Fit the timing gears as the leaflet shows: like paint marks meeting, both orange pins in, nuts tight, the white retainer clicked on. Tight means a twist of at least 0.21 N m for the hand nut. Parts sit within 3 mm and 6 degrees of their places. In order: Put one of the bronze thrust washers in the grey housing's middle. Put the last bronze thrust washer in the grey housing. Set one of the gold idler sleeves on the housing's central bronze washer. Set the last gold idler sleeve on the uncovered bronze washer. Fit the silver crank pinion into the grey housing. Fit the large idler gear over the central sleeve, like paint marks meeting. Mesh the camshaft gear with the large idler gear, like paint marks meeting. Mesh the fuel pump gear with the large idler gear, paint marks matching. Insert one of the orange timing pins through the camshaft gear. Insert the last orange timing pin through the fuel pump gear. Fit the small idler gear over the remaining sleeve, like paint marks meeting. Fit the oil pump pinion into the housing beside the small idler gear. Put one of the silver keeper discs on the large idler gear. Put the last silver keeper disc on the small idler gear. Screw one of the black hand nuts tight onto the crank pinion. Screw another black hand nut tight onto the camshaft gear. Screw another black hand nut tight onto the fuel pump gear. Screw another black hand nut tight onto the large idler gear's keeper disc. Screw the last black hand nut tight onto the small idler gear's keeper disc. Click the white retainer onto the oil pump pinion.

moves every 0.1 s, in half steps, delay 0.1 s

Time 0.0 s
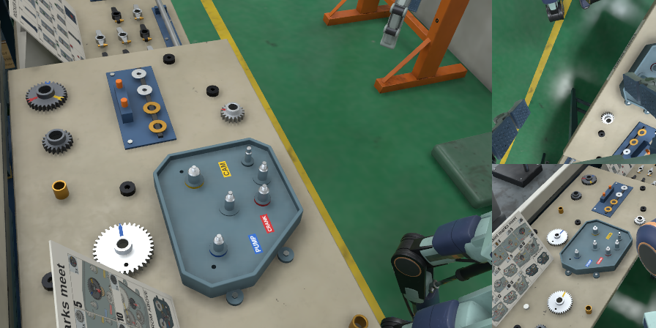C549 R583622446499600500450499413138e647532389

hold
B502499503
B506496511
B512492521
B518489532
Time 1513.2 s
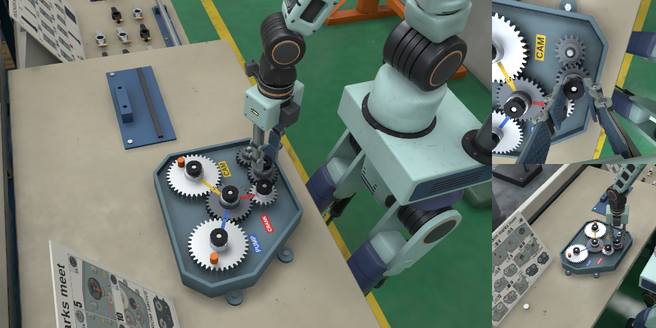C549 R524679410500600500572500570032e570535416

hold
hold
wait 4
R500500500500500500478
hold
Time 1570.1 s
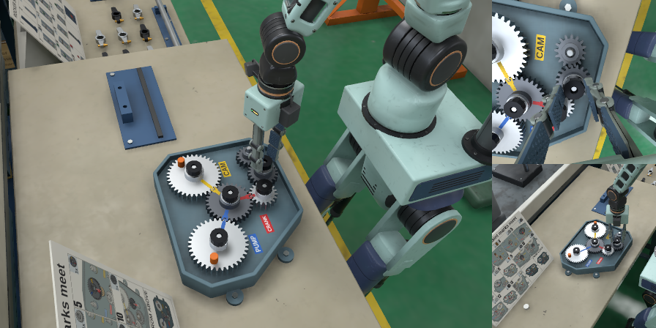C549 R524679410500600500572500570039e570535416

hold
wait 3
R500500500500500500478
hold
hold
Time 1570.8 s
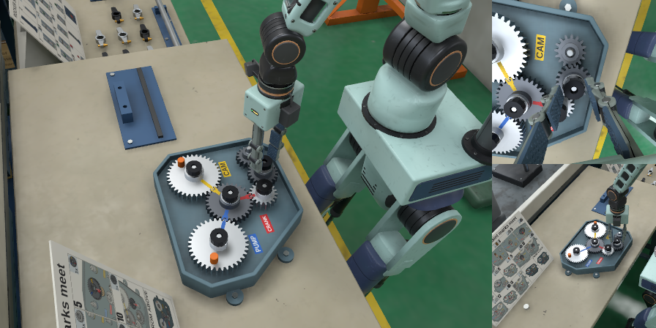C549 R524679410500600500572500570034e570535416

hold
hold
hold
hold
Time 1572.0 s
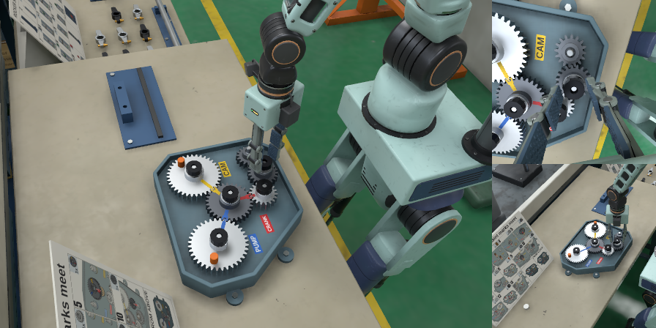C549 R524679410500600500572500570040e570535416

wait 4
R500500500500500500478
hold
hold
hold
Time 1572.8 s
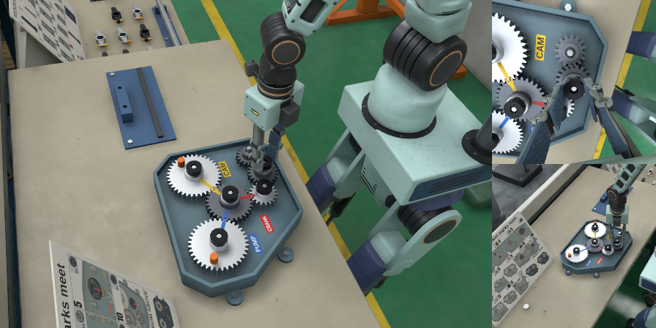C549 R524679410500600500572500570032e570535416

hold
hold
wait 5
R500500500500500500515
R500500500500500500509
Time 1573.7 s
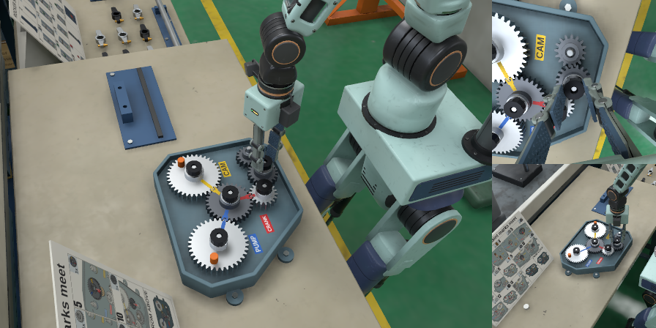C549 R524679410500600500572500570031e570535416

hold
hold
hold
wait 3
R500500500500500500478
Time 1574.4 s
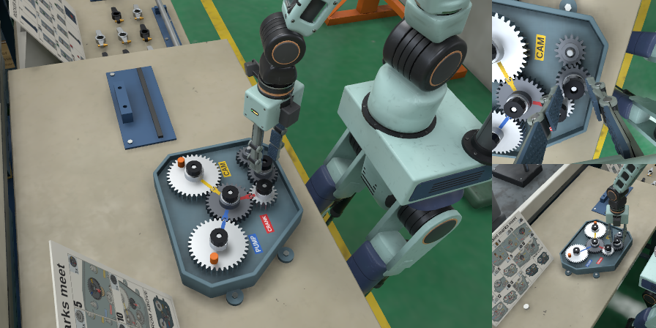C549 R524679410500600500572500570041e570535416

hold
hold
hold
hold
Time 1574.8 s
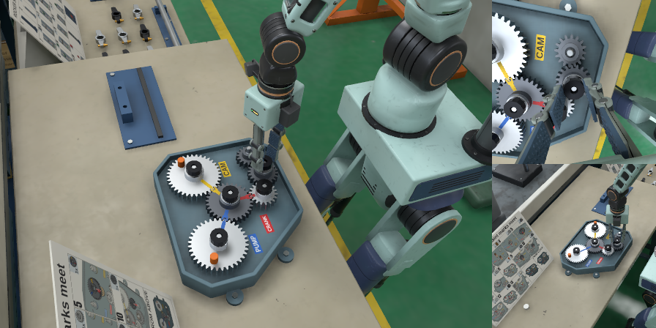C549 R524679410500600500572500570032e570535416

hold
hold
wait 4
R500500500500500500514
R500500500500500500509
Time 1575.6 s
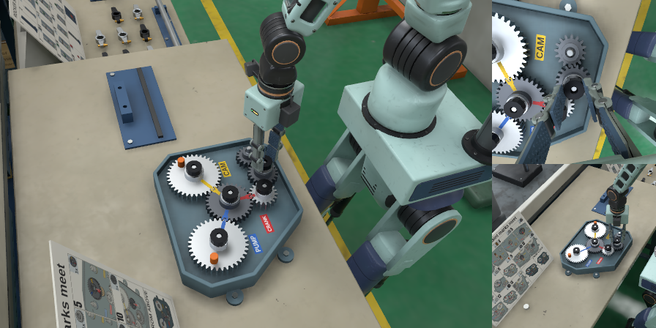C549 R524679410500600500572500570031e570535416

hold
hold
hold
hold
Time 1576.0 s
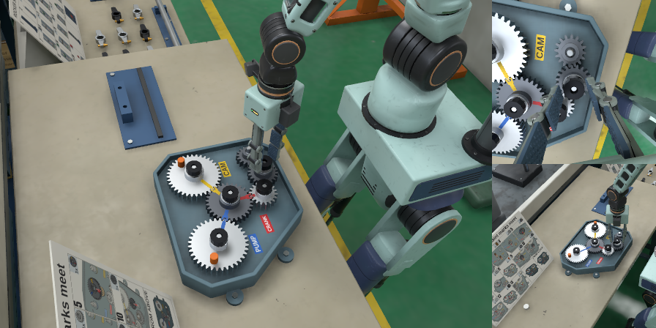C549 R524679410500600500572500570040e570535416

hold
hold
R500500500500500500478
hold
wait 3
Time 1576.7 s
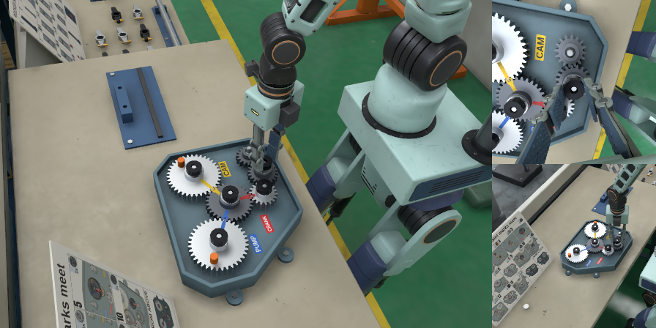C549 R524679410500600500572500570032e570535416

hold
hold
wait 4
R500500500500500500515
R500500500500500500509
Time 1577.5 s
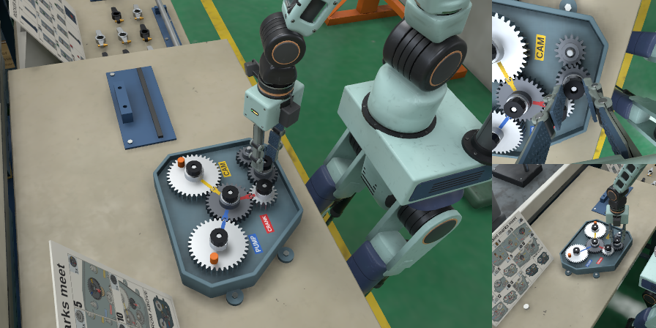C549 R524679410500600500572500570031e570535416

hold
hold
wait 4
R500500500500500500478
hold
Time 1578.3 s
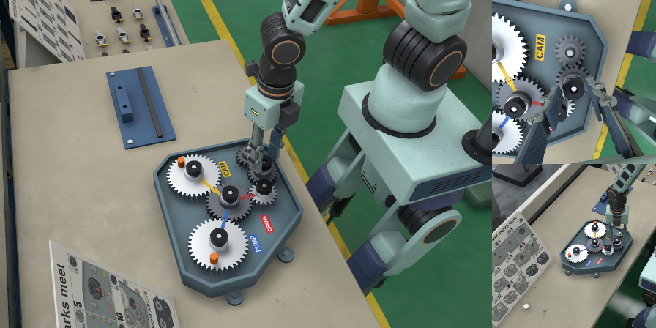C549 R524679410500600500572500570041e570535416

hold
hold
hold
hold
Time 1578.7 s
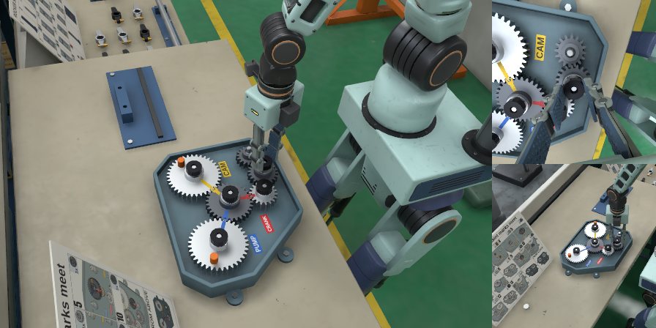C549 R524679410500600500572500570032e570535416

hold
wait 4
R500500500500500500515
R500500500500500500509
hold
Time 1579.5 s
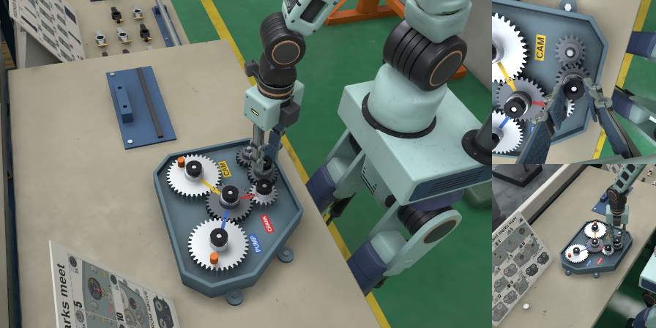C549 R524679410500600500572500570034e570535416

hold
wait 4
R500500500500500500478
hold
hold
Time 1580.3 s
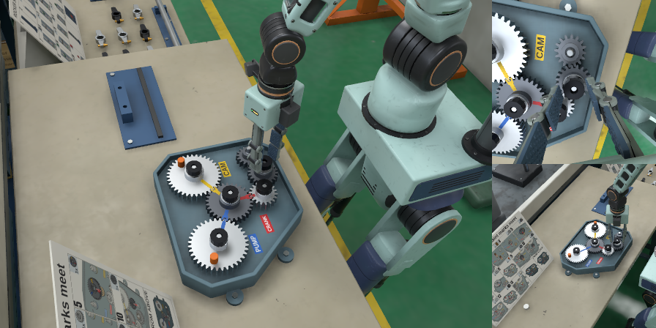C549 R524679410500600500572500570040e570535416

hold
hold
hold
hold
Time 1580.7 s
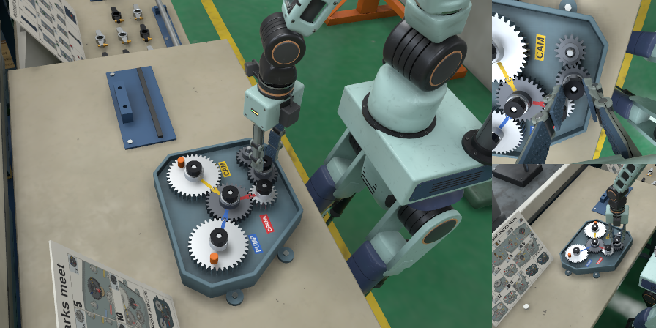C549 R524679410500600500572500570031e570535416

hold
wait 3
R500500500500500500515
R500500500500500500509
hold
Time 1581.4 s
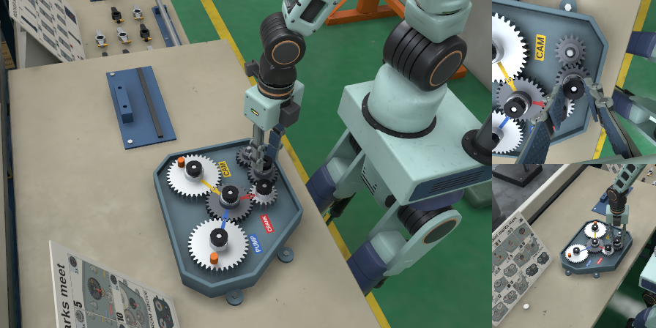C549 R524679410500600500572500570037e570535416

hold
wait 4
R500500500500500500478
hold
hold
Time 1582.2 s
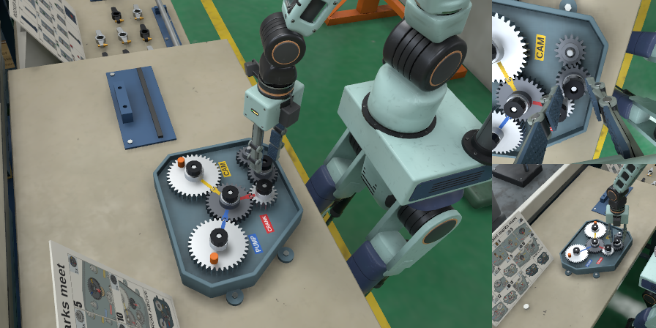C549 R524679410500600500572500570037e570535416

hold
hold
hold
hold
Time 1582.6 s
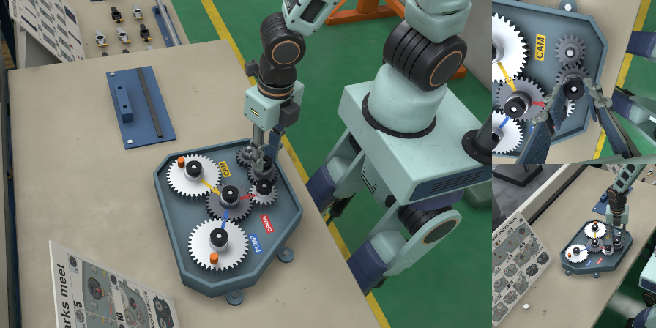C549 R524679410500600500572500570031e570535416

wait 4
R500500500500500500515
R500500500500500500509
hold
hold
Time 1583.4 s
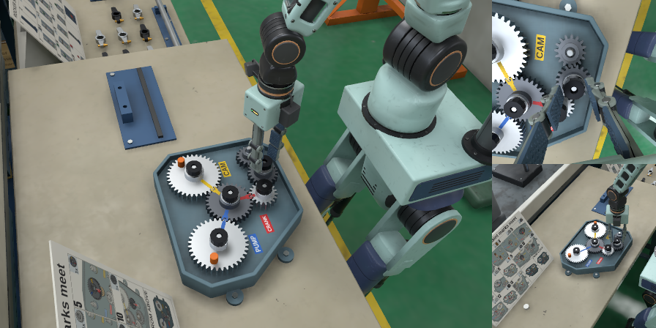C549 R524679410500600500572500570041e570535416

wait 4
R500500500500500500478
hold
hold
hold
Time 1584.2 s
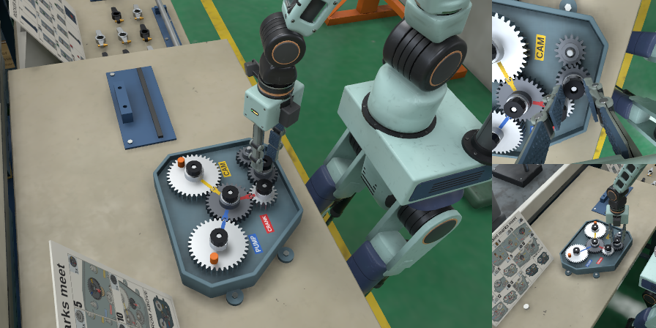C549 R524679410500600500572500570032e570535417

hold
hold
hold
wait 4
R500500500500500500515
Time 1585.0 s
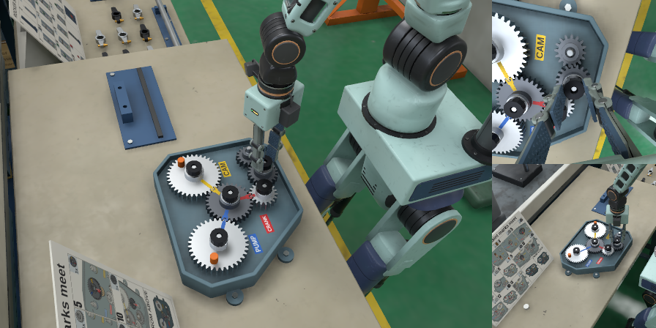C549 R524679410500600500572500570031e570535416

R500500500500500500509
hold
hold
hold
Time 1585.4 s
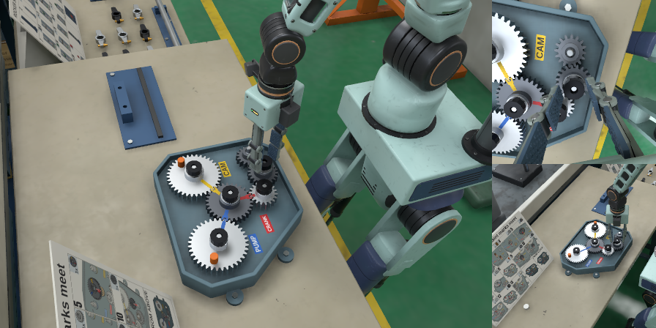C549 R524679410500600500572500570041e570535416

hold
hold
hold
R500500500500500500478
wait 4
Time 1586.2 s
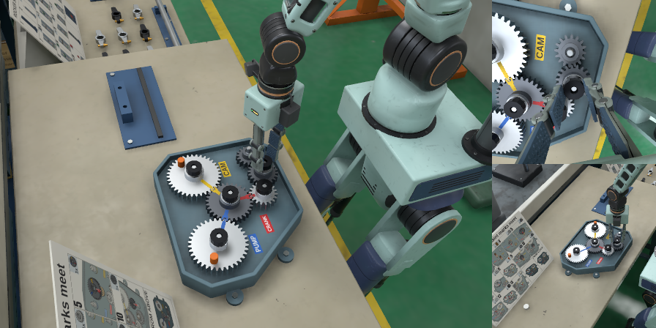C549 R524679410500600500572500570032e570535416

hold
hold
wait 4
R500500500500500500514
R500500500500500500509
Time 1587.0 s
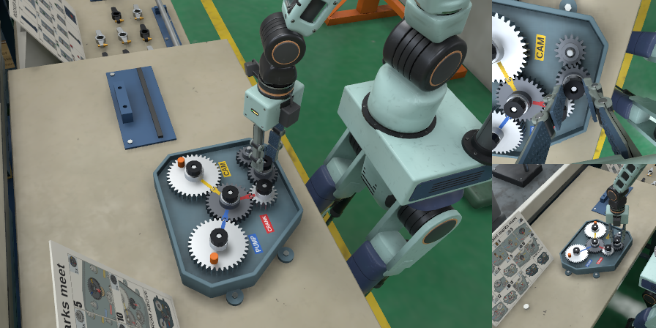C549 R524679410500600500572500570031e570535416

hold
hold
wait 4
R500500500500500500478
hold
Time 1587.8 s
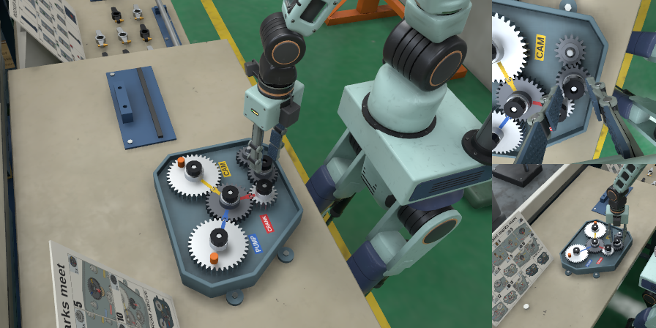C549 R524679410500600500572500570041e570535416

hold
hold
hold
hold
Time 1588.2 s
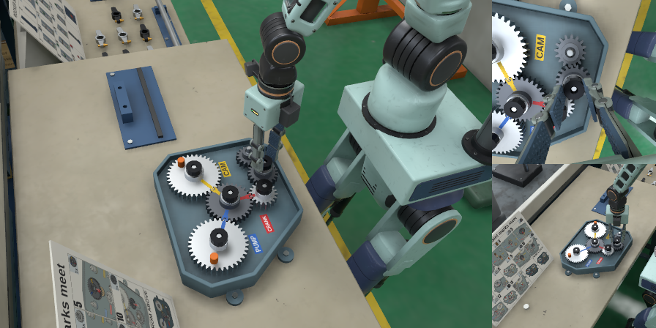C549 R524679410500600500572500570032e570535416

hold
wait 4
R500500500500500500515
R500500500500500500509
hold
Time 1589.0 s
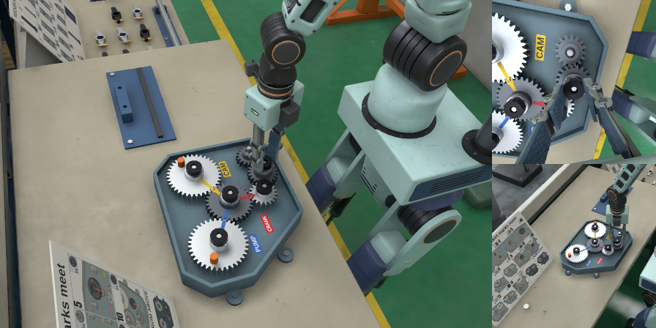C549 R524679410500600500572500570035e570535416

hold
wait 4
R500500500500500500478
hold
hold
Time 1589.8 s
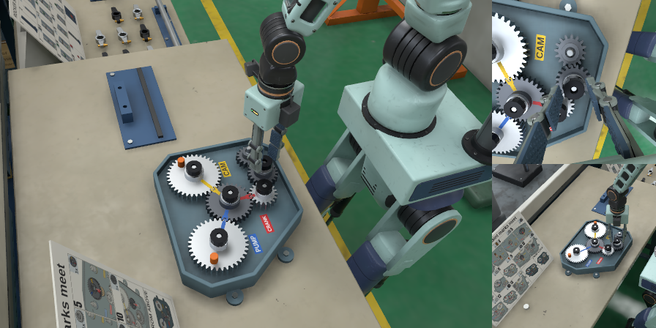C549 R524679410500600500572500570039e570535416

hold
hold
hold
hold
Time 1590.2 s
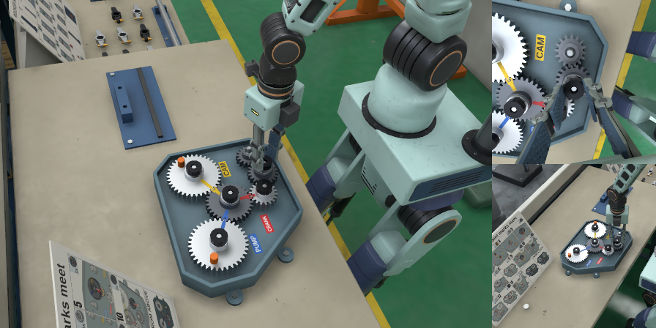C549 R524679410500600500572500570031e570535416

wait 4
R500500500500500500514
R500500500500500500509
hold
hold
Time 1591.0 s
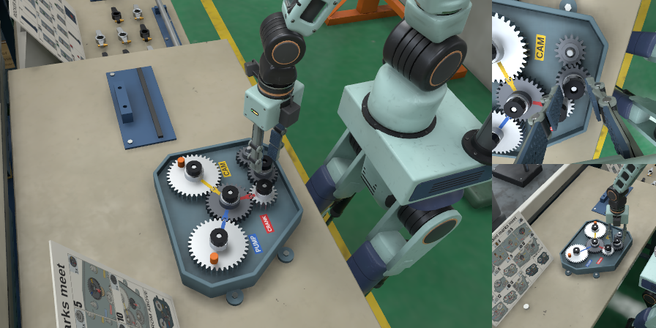C549 R524679410500600500572500570041e570535416

hold
hold
hold
hold
R500500500500500500478
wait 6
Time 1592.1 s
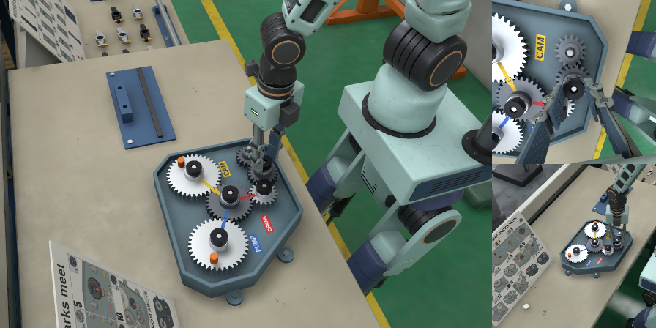C549 R524679410500600500572500570032e570535416

hold
hold
hold
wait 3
R500500500500500500514
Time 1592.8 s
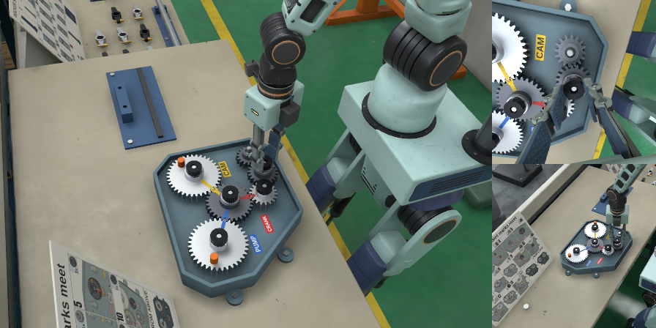C549 R524679410500600500572500570031e570535416

R500500500500500500509
hold
hold
hold
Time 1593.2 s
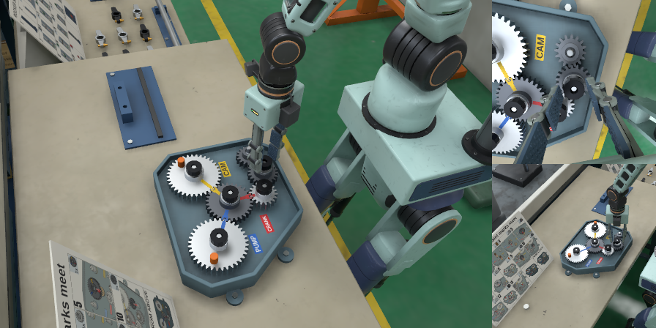C549 R524679410500600500572500570041e570535416

hold
hold
hold
R500500500500500500478
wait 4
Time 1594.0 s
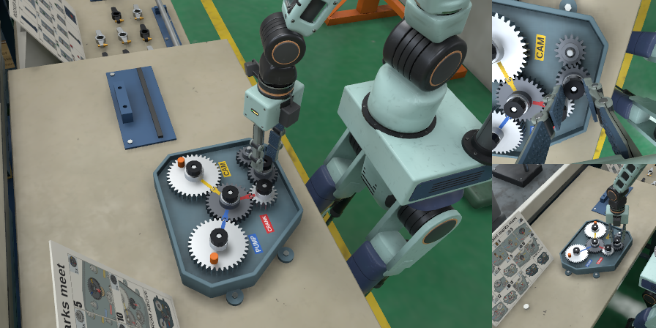C549 R524679410500600500572500570032e570535416

hold
hold
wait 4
R500500500500500500515
R500500500500500500509
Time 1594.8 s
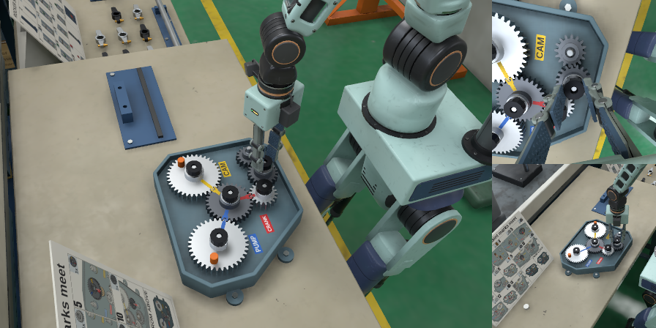C549 R524679410500600500572500570031e570535416

hold
hold
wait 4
R500500500500500500478
hold
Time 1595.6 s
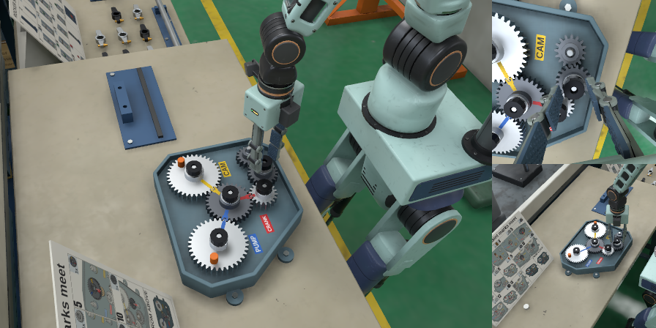C549 R524679410500600500572500570041e570535416

hold
hold
hold
hold
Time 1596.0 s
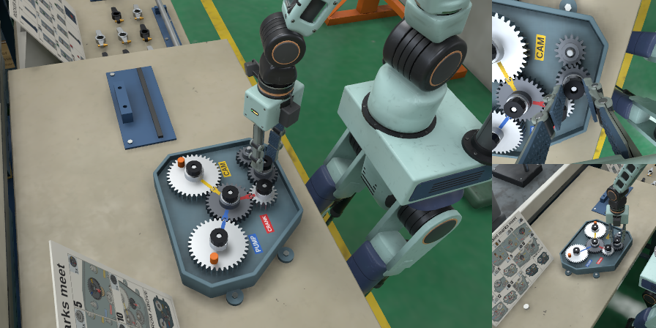C549 R524679410500600500572500570032e570535416

hold
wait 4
R500500500500500500515
R500500500500500500509
hold
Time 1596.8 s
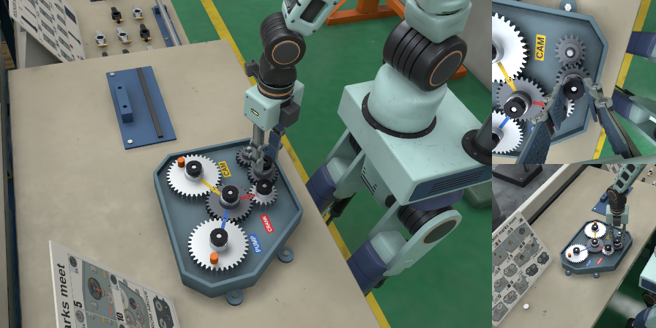C549 R524679410500600500572500570035e570535416

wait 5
R500500500500500500478
hold
hold
hold
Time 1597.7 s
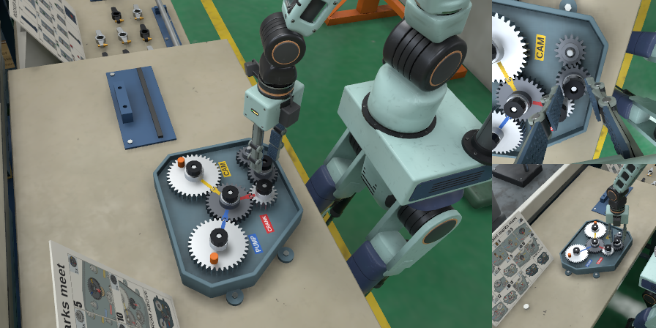C549 R524679410500600500572500570035e570535416

hold
hold
hold
hold
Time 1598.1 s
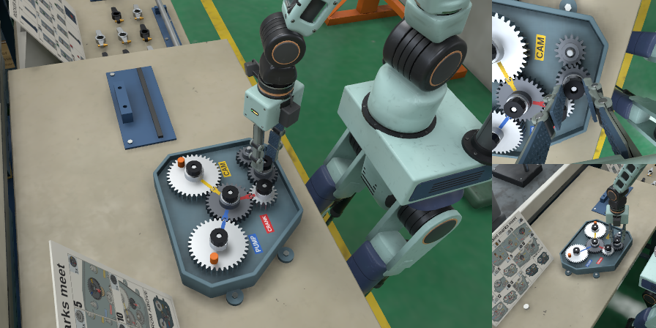C549 R524679410500600500572500570031e570535416

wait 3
R500500500500500500514
R500500500500500500509
hold
hold
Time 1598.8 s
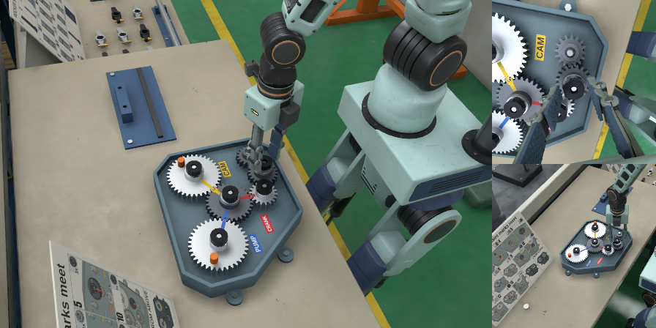C549 R524679410500600500572500570041e570535416

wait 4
R500500500500500500478
hold
hold
hold
